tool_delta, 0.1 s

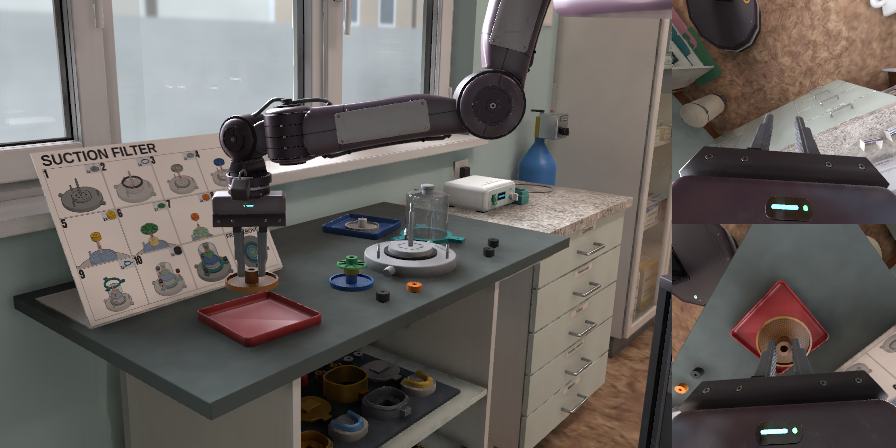R -131 341 1034, 1 100 -1, -100 1 -7, 21. L 160 40 209, 0 100 0, 27 0 -96, 30. Base. Camera 438, 0 25 97, 100 -1 0

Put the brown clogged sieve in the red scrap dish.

R500500508500500500491 L500500500 B500500500
